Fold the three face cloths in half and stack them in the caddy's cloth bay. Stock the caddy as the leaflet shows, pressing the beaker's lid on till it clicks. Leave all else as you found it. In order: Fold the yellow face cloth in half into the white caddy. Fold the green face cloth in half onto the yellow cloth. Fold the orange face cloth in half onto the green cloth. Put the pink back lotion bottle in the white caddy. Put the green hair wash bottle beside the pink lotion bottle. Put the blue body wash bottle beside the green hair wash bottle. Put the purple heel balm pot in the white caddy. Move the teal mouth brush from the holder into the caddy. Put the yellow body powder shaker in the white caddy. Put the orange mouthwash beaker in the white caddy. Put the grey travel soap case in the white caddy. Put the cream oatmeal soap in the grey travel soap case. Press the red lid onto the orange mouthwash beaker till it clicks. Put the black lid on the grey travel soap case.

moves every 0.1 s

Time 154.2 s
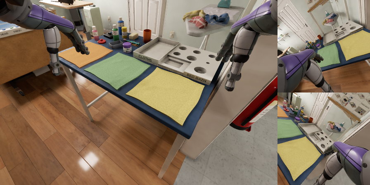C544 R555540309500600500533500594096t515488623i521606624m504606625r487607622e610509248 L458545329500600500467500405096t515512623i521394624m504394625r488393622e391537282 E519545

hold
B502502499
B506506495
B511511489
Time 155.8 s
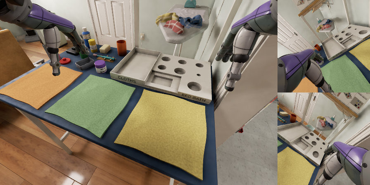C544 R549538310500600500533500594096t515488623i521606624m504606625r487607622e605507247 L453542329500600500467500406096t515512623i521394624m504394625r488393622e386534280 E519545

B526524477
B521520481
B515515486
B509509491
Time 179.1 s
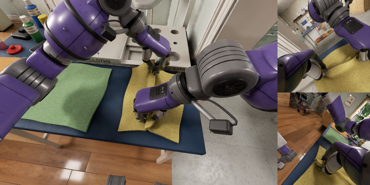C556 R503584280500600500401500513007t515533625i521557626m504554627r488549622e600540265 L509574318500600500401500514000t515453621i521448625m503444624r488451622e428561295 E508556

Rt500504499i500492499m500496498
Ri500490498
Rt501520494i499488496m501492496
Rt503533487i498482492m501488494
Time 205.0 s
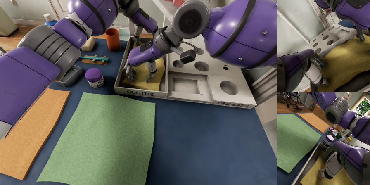C556 R502580319500600500401500513034t515522624i521571625m504571626r487571622e590538282 L508580363500600500401500512034t515478625i521429625m504429625r487429622e451546306 E508556

R500502500 L500502500
L500502500
R500502500 L500502500
R500502500 L500502500
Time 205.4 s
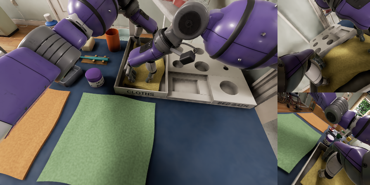C556 R502581319500600500401500513034t515522624i521571625m504571626r487571622e590539282 L508581363500600500401500512034t515478625i521429625m504429625r487429622e451546306 E508556

R500502500 Li500501500
L500502500
hold
Lt500499499
R500502500m499499499
L499502500m500500501
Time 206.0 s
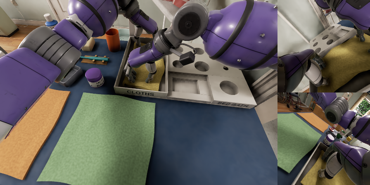C556 R502581319500600500401500513034t515522624i521571625m504571625r487571622e590539282 L508581363500600500401500512033t515477624i521429625m504429625r487429622e451546306 E508556

Ri500499501
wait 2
Rm501500501
Rt501501501 Lt500500501
L500503500
Rt501501500i500500499
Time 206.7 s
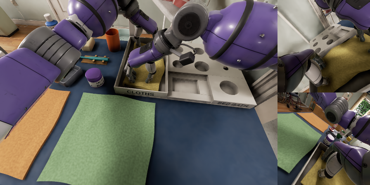C556 R502581319500600501401500513033t515523625i521570626m504570625r487571622e590539282 L508581363500600500401500512033t515477625i521429625m504429626r487429622e451546306 E508556

Rm500501500 L500502500
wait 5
Lm501500500
R500502500 Li501500500
Rm499501501
Rt500499500 Lt500500499
Lm499499499
Ri500501500 Li500499501m499499500
Rm500501500
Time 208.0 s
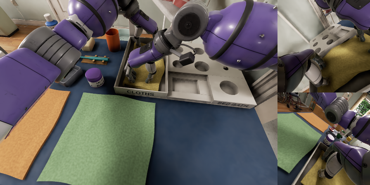C556 R502581319500600501401500513033t515522624i521571625m503571626r487571622e590539282 L508581363500600500401500512033t515477624i522429626m504429625r487429622e451546306 E508556

R500500501t500497500i500503501m500504500r500503500 L499500500t500504500i499495500m500495500r500496500
R499493500t500491500i500510501m500511500r500509500 L498493500t500511500i499488500m500488500r500490500
R498485499t500483499i500517500m501518499r500513500 L498485499t500518500i499481499m500481500r500488500
R498479498t500481499i500521499m501519499r500514500 L498479499t500516501i500479499m500482500r500486500
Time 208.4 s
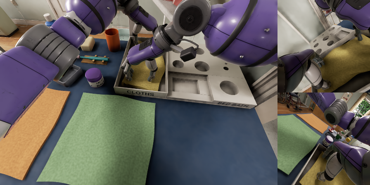C556 R502577318500600501401500513059t515511624i521584626m504585625r487582622e590538283 L507577363500600500401500512062t515491624i520414625m504414625r487418622e451545306 E508556

R498479498t500489500i500510499m500509500r500510500 L497478498500500501500t500509500i500491499m500492500
R496480496499500500500t500497501i500502500 L496480495t500502500i501500500m500499500r500494499
R493482493m500498500 L494482491
R489486486t500501500i500498500 L490485484500501500500m500502500
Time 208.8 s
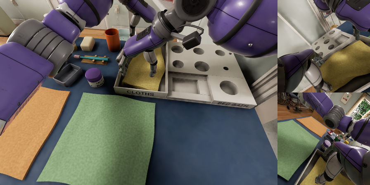C556 R500569316500600500401500513071t515504625i521590625m504590625r487589622e589534284 L505569360499600500401499512070t515496624i521410625m504410625r487410621e448543307 E508556

R486488480500501500500m500499500 L486488477499502500500i500501500
R482491475500502500500e495491504 L484492471499502500500
R480493473e493491505 L483494468
R479494471500501500500e491492506 L481495466500502500500
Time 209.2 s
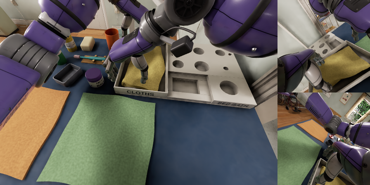C556 R492565306500600500401500515070t515504624i521589625m504589625r487589622e587530286 L498566348499600501401499514070t515495624i521411625m504411625r487410621e437549304 E508556

R480495471500501500500e490493506 L481495467
R480494472500502500500 L481494467499502500500
R479494472 L481494466
R479494471 L481494465499502500500
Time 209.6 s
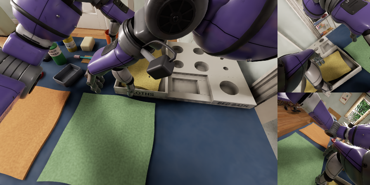C556 R484563294500600500401500517070t515504624i521589625m504589625r487589622e582528289 L491563334499600501401499517070t515495624i521411625m504411625r487410621e426554299 E508556

R481494473499501501500 L482495468
R488496482 L488497480
R495499493500501500500 L496499492
hold
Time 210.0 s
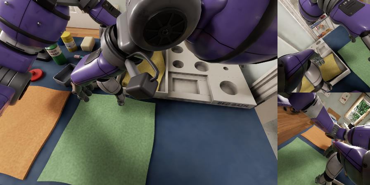C556 R480562288500600500402500518070t515504624i521589625m504589625r487589622e577526291 L487562327499600501402499518070t515495624i521411625m504411625r487410621e420556295 E508556

hold
hold
hold
B496500500
B484500500
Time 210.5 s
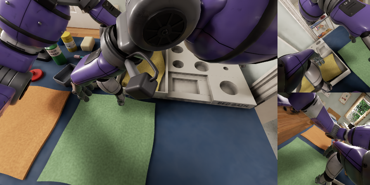C556 R479562288500600500402500518070t515504624i521589625m504589625r487589622e577526290 L487562327499600500402499518070t515495624i521411625m504411625r487410621e420556295 E508556

B468499500
B454499501
B447500501
B445500501
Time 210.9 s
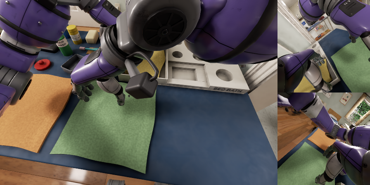C556 R476564282500600500402500518070t515504624i521589625m504589625r487589622e573528285 L483564322499600500402499518070t515495624i521411625m504411625r487410621e416558290 E508556

B451500501
B463499501
B479500500
hold
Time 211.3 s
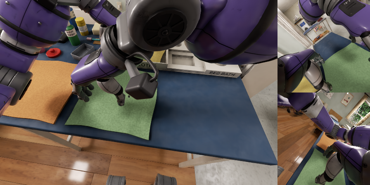C556 R482562286500600500402500518070t515504624i521589625m504589625r487589622e579527290 L489562326499600501402499517070t515495624i521411625m504411625r487410621e422556294 E508556

hold
hold
hold
hold
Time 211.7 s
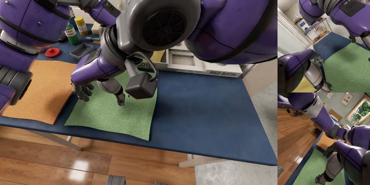C556 R482562287500600500402500518070t515504624i521589625m504589625r487589622e579526290 L489562326499600500402499517070t515495624i521411625m504411625r487410621e422556294 E508556

hold
hold
R500508500 L500508500
R500515499 L500516500
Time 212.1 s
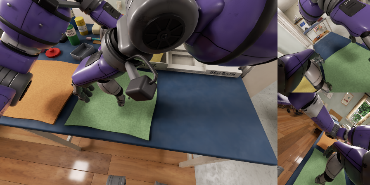C556 R481564287500600500402500518070t515504624i521589625m504589625r487589622e579527290 L489565326499600500402499518070t515495624i521411625m504411625r487410621e422557294 E508556

R500520500 L500520500
R500519500 L500519500
R500520499 L500519499
R500519499 L500519499
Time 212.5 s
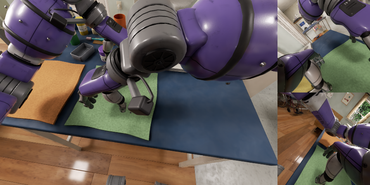C556 R481573286500600500402500518070t515504624i521589625m504589625r487589622e579532289 L489573326499600500402499517070t515495624i521411625m504411625r487410621e421561291 E508556

R500519500 L500519500500500499500
R501519500 L500520500
R500520500 L500519500
R500518499 L500518499
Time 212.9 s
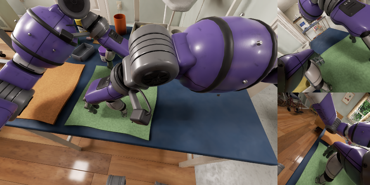C556 R481581286500600500402500518070t515504624i521589625m504589625r487589622e580538289 L489580326500600500402500518070t515495624i521411625m504411625r487410621e420565288 E508556

R500512499 L500512500
hold
hold
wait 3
R500500501
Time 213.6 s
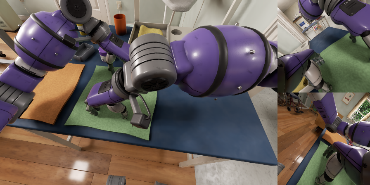C556 R482583286500600500402500518070t515504624i521589625m504589625r487589622e580540288 L489583326500600500402500517070t515495624i521411625m504411625r487410621e419566287 E508556

hold
R500499501
hold
hold
R500501500
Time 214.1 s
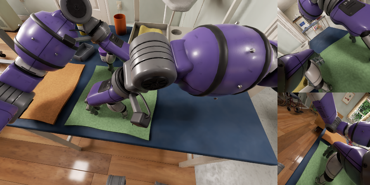C556 R482582287500600500402500518070t515504624i521589625m504589625r487589622e580540288 L489583326500600500402500518070t515495624i521411625m504411625r487410621e419566287 E508556

R500502500 L500501500
R500503500 L500503500
R500503500 L500504499
R500503500 L500504499
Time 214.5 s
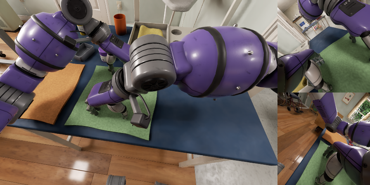C556 R482583287500600500402500518070t515504624i521589625m504589625r487589622e580540288 L489583326500600500402500518070t515495624i521411625m504411625r487410621e419566287 E508556

R500503500 L500503500
R500503500 L500504500
R500503500 L500504500
R500503500 L500504500
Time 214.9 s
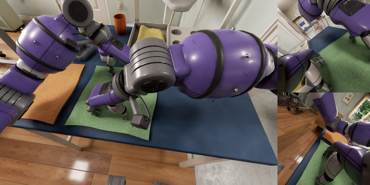C556 R482584287500600500402500518070t515504624i521589625m504589625r487589622e580541288 L489585326500600500402500518070t515496624i521411625m504411625r487410621e419567286 E508556

R500503500
hold
R501503500 L499504500m500499501
Rt501501500
L500503500
R500503500
Ri500500501 Lt501500501i500499501
Rm501500501
Rt501504500i500496500m500497500r500498500 Lt501496500i500503500m500502500r500503500
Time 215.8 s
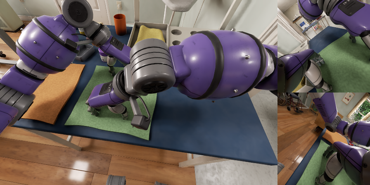C556 R482585287500600500402500518070t515504624i521589626m504589625r487589622e580541288 L489585326500600500402500517069t515496625i521412626m504411625r487410621e419567286 E508556

Rt500506500i500497499m500495500r500496500 Lt500497499m500505500r500506500
Rr500496500
Rt500506500i500495500m500495500r500495500 Lt500495500i500505500m500505500r500505500
Rt500507500i500494500r500495500 Lt500493500i500505500m500505500r500505500
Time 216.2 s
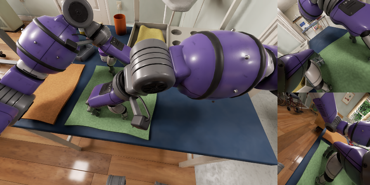C556 R481585287500600500402500518067t515505624i521586625m504589625r487584622e580541288 L489585326501600500402501518067t514495624i521413625m504413625r487417621e419567286 E508556

Ri500494500m500499500r500495500 Li500505500r500505500
Ri500494500r500495500 Lt501494500i500505500m500505500r500505500
Rt501507500i500494500r500495500 Lt501493500i500505500r500505500
Rr500495500 Li500505500r500505500
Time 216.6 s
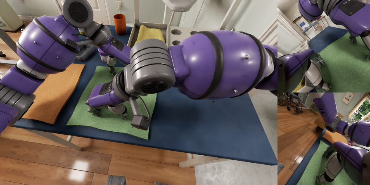C556 R481585287500600500402500518063t515507624i521582625m504589625r487578622e580541288 L489585326501600500402501518062t515491624i521416625m504413625r487423621e419567286 E508556

Ri500495500r500495500 Li500505500m500505500r500505500
Rt500507500i500495500r500494500 Lt500494500i500505500m501500500r500505500
Rr500494500 Li500505500r500505500
Rr500494500 Lt500494500i500505500r500505500
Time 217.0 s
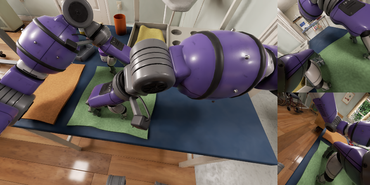C556 R481585287500600500402500518061t514509624i521581625m504588625r487570622e580541288 L489585326501600500402501517059t515489624i521417625m504413625r487430621e419567286 E508556

Rt501506500i500495500r500494500 Li500501500r500504500
Rt501506500r500494500 Lr500504500
Rt501507500i500499500r500494500 Lt500494500r500504500
Rr500494500 L499504500i500501500r500504500
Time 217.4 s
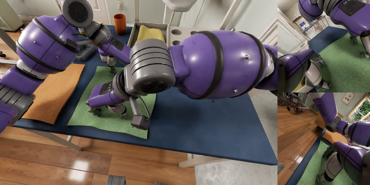C556 R481585287500600500402500518059t515510624i521581625m504588625r487563622e580541288 L489585326501600500402500517059t515488624i521417625m504412625r487435621e419567286 E508556

Rt501502500r500501500 Lr500504500
Rt501515499i500492499m500496500r500517500 Lt500498500r500495501
Rt502529495i500484498m500492499 L500503500t501485499i500508500m500504500r500483500
R500502500t503538491i500478496m501488499 Lt502471494i499516498m500509499
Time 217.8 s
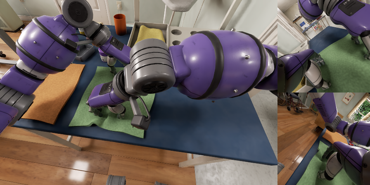C556 R482585287500600500402500518037t515527622i520573625m504583624r487577622e580541288 L489585326501600500402500517053t515483624i521418625m504413625r487426622e419567286 E508556

Rt503533490i500480496m500487499r500500499 Lt503462490i499522497m500512499r500490500
R500502500t502520493i500484496m500487499r500493499 Lt503469490i499521496m500514498r500502500
R501503500t501511496i500488497m500487498r500490500 L498503501t502482493i500518496m500514498r500508500
Rt501511496i500486497m500489498r500491500 L498503501t501491497i500512497m500513498r500510500
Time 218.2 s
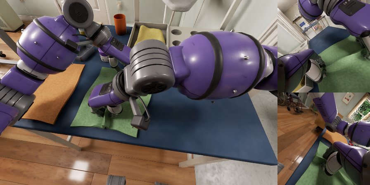C556 R481585287499600500402499518006t517545618i521562623m504571623r487570622e580542288 L489585326501600500402501518006t517452617i521436623m504428623r487426622e419567286 E508556

Rt502513495i499485496m500491499r500493500 Lt501490497i500513497m500510499r500509500
Rt502515494i499484495m500493499r500494500 L499503500t501489496i500514496m500507499r500507500
Rt502516493i499483494m500495499r500495500 Lt501488495i500516495m500507499r500505500
R501504500t502517492i499481494m500495499r500496500 Lt501487494i499517495m500507499r500505500
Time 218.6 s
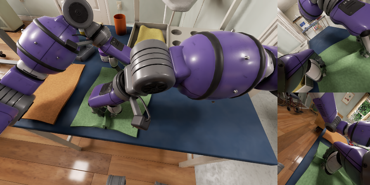C556 R481585287499600500402499518002t517546619i521562624m504564623r487563622e580542288 L489585326501600500402501517002t518452618i521436624m504434623r487434622e419567286 E508556

Rr500497500 Lt501486494
R501503500t502518491i500480493m501495499r500497500 Lt501485493i499518494m500506498r500503500
Ri500480493m501494499 L499504501t501484492i500519493m500507498r500503500
Rt503519490r500498500
Rt502520490i499479492m500494498r500498500
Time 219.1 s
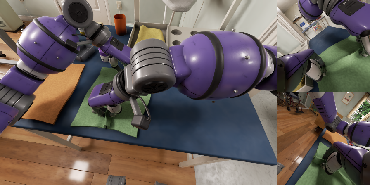C556 R481585287499600500402499518001t516545620i520561625m504563624r487559622e580542288 L489585326501600500402501518000t518452619i521437625m504436624r487438622e419567286 E508556

Rm500494498 Lt501484492r500502499
Ri500479492r500498500
Rt503521490m500493498 Lt501483491i499520493m501507498
R501504500t502521489
Rt502522489i498478492r500498500 Lr500501500
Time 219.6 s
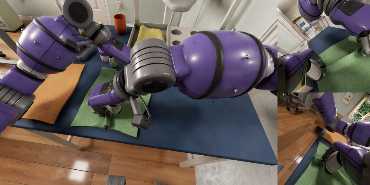C556 R481585287499600500402499518001t518545620i522561625m504562624r487558622e580541288 L489585326501600500402501518000t517452619i520437625m504437624r487440621e419567286 E508556

Ri498478491m501493497 L499504501t502482491
R501502500i499477491 L499502501i500521493m500507498r500502500
R501499501t503523488m501493497 L499499501i500521492
R501497499 L499497501500500501500t502481490m500508497
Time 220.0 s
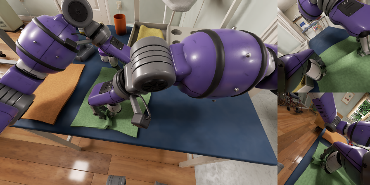C556 R482584287500600500402500518000t518544621i529557625m505561624r487556622e580541288 L489585326500600500402500518000t517452620i520437626m504437624r487441621e419567286 E508556

R500496498t501524487m500492497r500498499 L499495500i500522492r500501500
R500494499t502525487i490482492 L500493500500500501500i500522491r500501500
R500494500500500499500 L500493500
R500493501i492481492 L501492500t501480489i498522491m500508497r500501500
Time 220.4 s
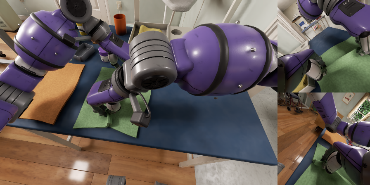C556 R482582287501600500402501518000t511546621i521558625m504562624r487555621e580540288 L489582326499600500402499518000t518452620i522437626m504438624r487442621e419566287 E508556

R500492501t507523488i498479491 L500491501
R501489501m501491497r500499500 L500489501
R501487501500499500500t510524487i502478490 L500488501
R501486501m502490496 L500486501500499500500
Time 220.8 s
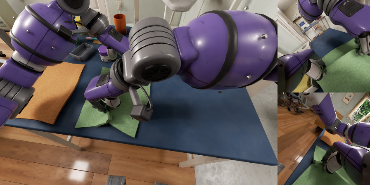C556 R482577287501600500402501517000t510545621i520557626m503563625r487555622e580537289 L489577326499600500402499518000t517452620i521437626m503438624r487443622e420564289 E508556

R501486501500499500500t509525487 L499485502i499523491
R502484502500499500500m501489496r501499500 L499484502500499500500
R502484502500499500500 L500485502
R501484502500499500500r500498500 L500485502500499500500t503479489r500501500
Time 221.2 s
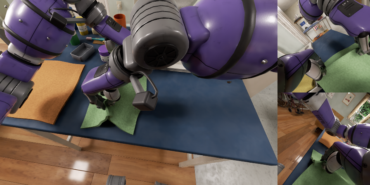C556 R483571288501600500401501516000t512545621i522557626m504562625r488555622e580533289 L489571327499600500401499516000t516452620i518437626m503439624r487443622e421561291 E508556

R501485501500499500500 L500484502
R501485502500499500500 L500484502500499500500
R502485503 L500485503500499500500m501508497
R502484504500499500500 L500484505
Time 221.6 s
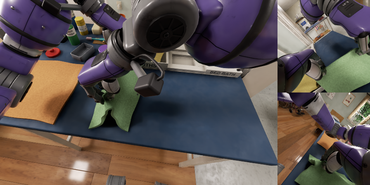C556 R483564289501600500401501515000t512545621i522557626m504562625r487554622e580530289 L489564328499600500401499515000t516452620i518437626m503439624r487443622e422558293 E508556

R502483505e501487500 L501483505500499500500
R502483506 L501483506e501485507
R502483507 L501484507500499500500e498481507
R502484507500499500500 L500484508e499482506
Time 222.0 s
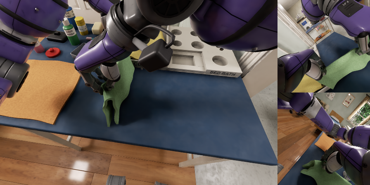C556 R484557291500600500401500514000t512545621i522557626m504562625r487554622e581525289 L489557330499600500401499514000t516452620i518437626m504439624r487443622e422551296 E508556

R502484507 L501484507500499500500
R502484507 L501483507
R502485506 L501485506
R501490504 L501490504
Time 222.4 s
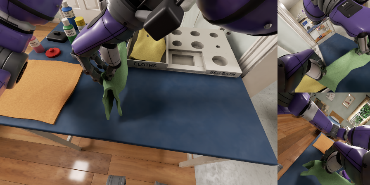C556 R485551294501600500401500513000t512545621i522557626m504562625r487554622e580522289 L489551333499600500401499513000t516452620i518437626m504439624r487443622e424546299 E508556

hold
L500500501
hold
hold
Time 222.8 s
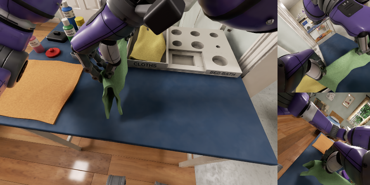C556 R485550294501600500401501513000t512545621i522557626m504562625r487554622e580521289 L489551333499600500401499513000t516452620i518437626m504439624r487443622e425546299 E508556

hold
hold
hold
hold
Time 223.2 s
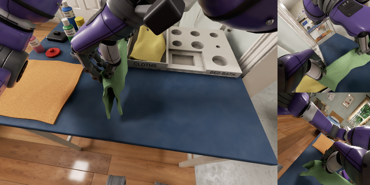C556 R485550294501600500401500513000t512545621i522557626m504562625r487554622e580521289 L489551333499600500401499513000t516452620i518437626m504439624r487443622e425546299 E508556

hold
hold
hold
hold
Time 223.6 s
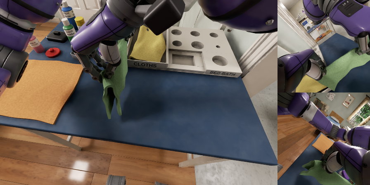C556 R485550294501600500401500513000t512545621i523557626m504562625r487554622e580521289 L489551333499600500401499513000t516452620i518437626m504439624r487443622e425546299 E508556

hold
hold
hold
hold
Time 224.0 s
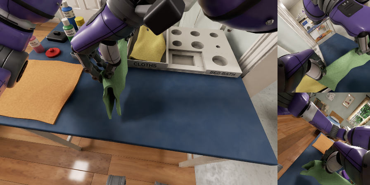C556 R485550294501600500401500513000t512545621i522557626m504562625r487554622e580521289 L489551333499600500401499513000t516452620i518437626m504439624r487443622e425546299 E508556

hold
hold
hold
hold
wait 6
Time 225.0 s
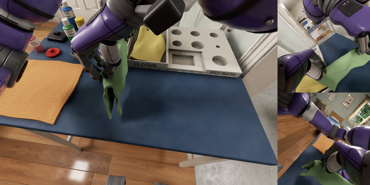C556 R485550294501600500401500513000t512545621i523557626m504562625r487554622e580521289 L489551333499600500401499513000t516452620i518437626m504439624r487443622e425546299 E508556

R506496505 L507496505
R512493510 L515493510
R516492513499499500500 L519492512500499499500
R515494512499499500500 L519493511
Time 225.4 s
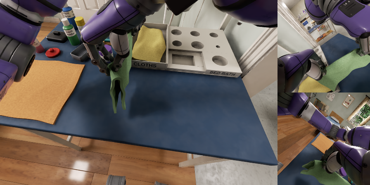C556 R490548298500600500401501512000t512545621i523557626m504562625r487554622e583521288 L495548337500600499401500512000t516452620i518437626m504439624r487443622e430543302 E508556

R516496512 L520495511
R517497511500502500500 L523497510501501500500
R519499510 L523499509501502500500
R519499510500502500500 L524500509501502500500
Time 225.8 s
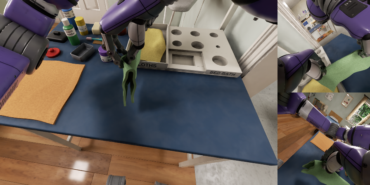C556 R497547303500600499401500514000t512545621i523557626m504562625r487554622e588523286 L504547341500600500401500514000t516452620i518437626m504439624r487443622e438540305 E508556

R519500510 L524501509500502500500
R519500510500502500500 L524500509500502499500
R519501510500502500500 L523500509
R519501511500502500500 L524500509501501500500
